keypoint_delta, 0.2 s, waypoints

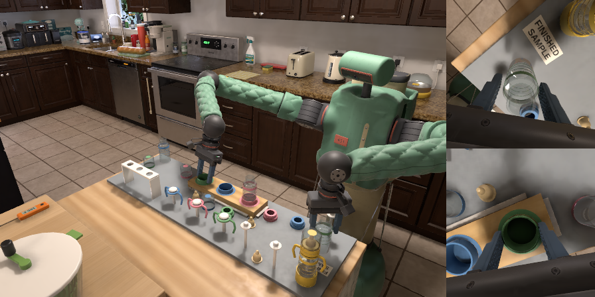R -83 665 1075, -20 97 -17, -65 0 76, 55. L 287 632 724, 0 100 0, -100 0 0, 57. Base. Camera 721, -1 45 89, 100 1 0

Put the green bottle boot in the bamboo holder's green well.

R500501499508500492492499512 L500500501517500499482500497 B499500500
